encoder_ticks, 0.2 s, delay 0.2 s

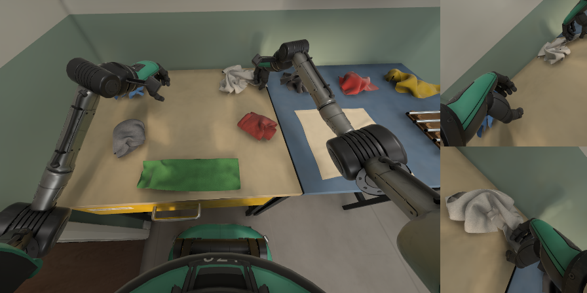R joints 66 16 -31 58 34 -62 3, 741 -172 794, 5 2 -100, 97 24 6, 27, tips 16 28 123, 21 68 124, 4 72 124, -13 71 122, -28 73 109. L joints 32 34 -14 120 27 -70 20, 585 190 884, 34 -8 -94, -92 19 -35, 41, tips 15 -19 124, 21 -75 125, 4 -75 125, -13 -76 122, -28 -78 109. Torso joints 174. Base. Head 0 46. Camera 168 0 1202, 53 0 -85, 0 -100 0
2803,2234,1691,2705,2430,1344,2079,27,16,28,123,21,68,124,4,72,124,-13,71,122,-28,73,109,2414,2439,1884,3416,2355,1253,2273,41,15,-19,124,21,-75,125,4,-75,125,-13,-76,122,-28,-78,109,174,0,0,2048,2048,2571

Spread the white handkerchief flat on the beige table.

2797,2233,1690,2701,2422,1367,2081,10,16,37,122,21,63,123,4,65,123,-13,64,122,-28,66,109,2415,2439,1883,3415,2356,1252,2273,42,15,-18,124,21,-75,125,4,-75,125,-13,-76,122,-28,-77,109,174,0,0,2048,2048,2572
